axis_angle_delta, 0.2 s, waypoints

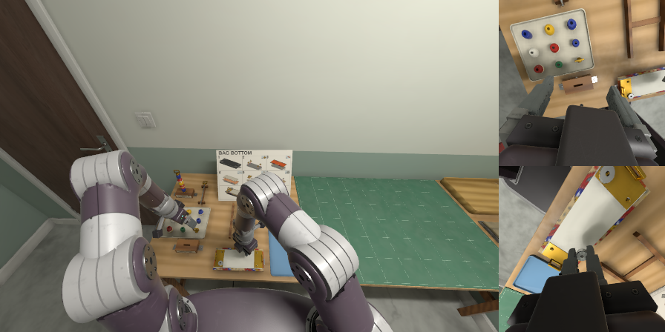R 345 31 77, 0 -1 -100, 65 76 -1, 18. L 416 296 189, 23 -10 -97, -38 -92 1, 94. Base. Camera 25 5 890, 72 2 -69, 3 -100 0

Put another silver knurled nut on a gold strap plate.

right position: 0.2 3.5 -0.1; rotation: 0.05 0.01 1.00 9.0; gripper: 0.0
left position: 0.0 0.0 0.0
base: 0.0 0.0 0.0
